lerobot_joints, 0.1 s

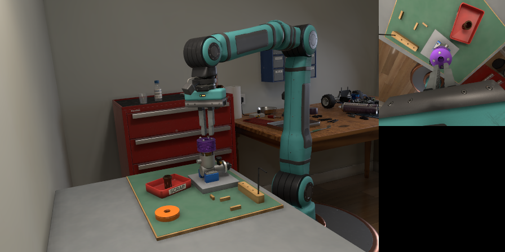R joints -27 -11 108 0 83 154, 495 219 166, 0 0 -100, 79 -61 0, 11. Camera 803 1072 372, -28 -94 -20, -95 30 -8
{"j1.pos": -26.6, "j2.pos": -10.7, "j3.pos": 107.7, "j4.pos": 0.1, "j5.pos": 82.7, "j6.pos": 154.4, "grip.pos": 10}

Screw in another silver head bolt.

{"j1.pos": -26.7, "j2.pos": -10.8, "j3.pos": 106.5, "j4.pos": 0.2, "j5.pos": 84.0, "j6.pos": 132.1, "grip.pos": 10}
